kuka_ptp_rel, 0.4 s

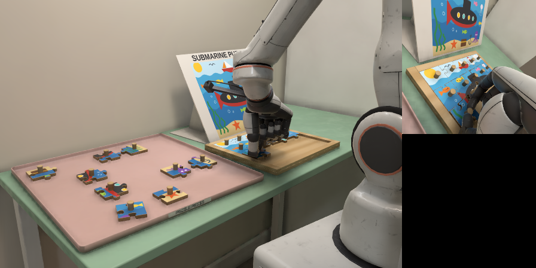R joints 0 1 138 -75 43 100, 498 -114 21, 3 -3 -100, 50 -86 4, 0, tips 25 51 154, 26 80 156, 9 64 89, -15 61 79, -31 59 72. Torso joints 372. Base. Camera -204 538 374, 80 -53 -30, -55 -83 -1

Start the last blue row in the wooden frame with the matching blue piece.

PTP_REL {A1 0.06, A2 0.71, A3 0.09, A4 -0.85, A5 -0.45, A6 1.29}
GRIP(0.1)
